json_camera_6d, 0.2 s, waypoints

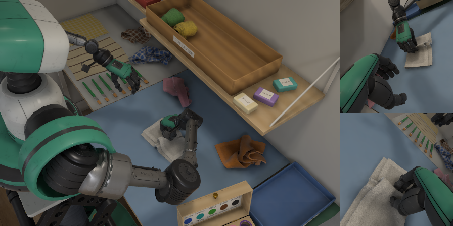R -4 98 1338, -1 67 75, -66 -57 50, 8, tips 16 38 122, 21 60 125, 4 62 124, -13 58 121, -27 60 109. L -177 -95 1343, 15 70 70, -93 -13 33, 46, tips 15 -16 124, 21 -77 125, 3 -78 125, -12 -78 122, -28 -80 110. Base. Camera 1092, 1 -67 -75
{"right": {"position": [-0.004, 0.098, 1.338], "rotation": [-0.756, 0.485, -0.440, -0.655, -0.566, 0.501], "gripper": 0.008, "thumb": [0.016, 0.038, 0.122], "index": [0.021, 0.060, 0.125], "middle": [0.004, 0.062, 0.124], "ring": [-0.013, 0.058, 0.121], "little": [-0.027, 0.060, 0.109]}, "left": {"position": [-0.177, -0.095, 1.343], "rotation": [-0.326, 0.702, -0.634, -0.934, -0.133, 0.332], "gripper": 0.046, "thumb": [0.015, -0.016, 0.124], "index": [0.021, -0.077, 0.125], "middle": [0.003, -0.078, 0.125], "ring": [-0.012, -0.078, 0.122], "little": [-0.028, -0.080, 0.110]}, "base": [0.000, 0.000, 0.000]}

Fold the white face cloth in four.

{"right": {"position": [-0.004, 0.089, 1.327], "rotation": [-0.756, 0.484, -0.440, -0.655, -0.565, 0.502], "gripper": 0.000, "thumb": [0.017, 0.049, 0.119], "index": [0.020, 0.053, 0.123], "middle": [0.004, 0.059, 0.123], "ring": [-0.013, 0.057, 0.121], "little": [-0.027, 0.059, 0.109]}, "left": {"position": [-0.178, -0.095, 1.343], "rotation": [-0.326, 0.702, -0.634, -0.934, -0.133, 0.332], "gripper": 0.046, "thumb": [0.015, -0.016, 0.124], "index": [0.021, -0.077, 0.125], "middle": [0.004, -0.078, 0.125], "ring": [-0.012, -0.079, 0.122], "little": [-0.028, -0.080, 0.110]}, "base": [0.000, 0.000, 0.000]}
